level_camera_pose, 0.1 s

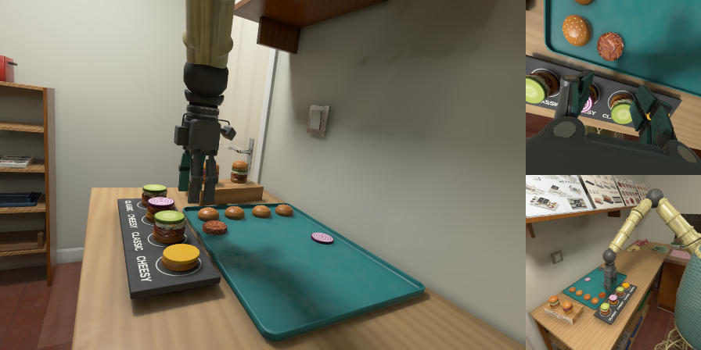R -119 172 573, 0 100 0, 48 0 -88, 71. Base. Camera 285, 3 21 98, 99 -14 0
R470543393500600500548500412071 B500500500

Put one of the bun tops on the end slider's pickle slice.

R476545406500600500548500412071
